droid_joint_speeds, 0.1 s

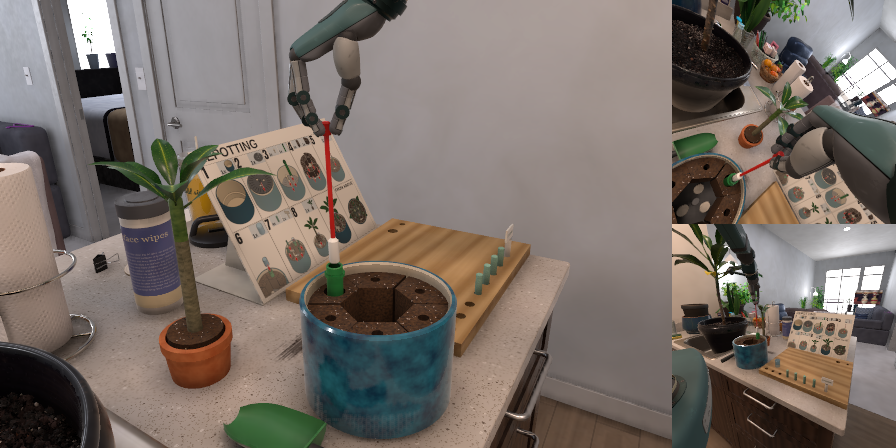R joints -52 21 93 30 0, 425 487 1264, 0 0 -100, 62 78 0, 4, tips 15 36 125, 24 54 126, 6 55 125. Torso joints 790. Base. Camera -84 759 1358, 82 -45 -36, -49 -87 -3

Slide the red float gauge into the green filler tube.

[0.01, 0.01, -0.01, 0.00, -0.01, 1.00, 0.000, 0.000, 0.000, 0.005, 0.011, 0.001, 0.001, 0.013, 0.004, 0.000, 0.000, 0.000, 0.00]
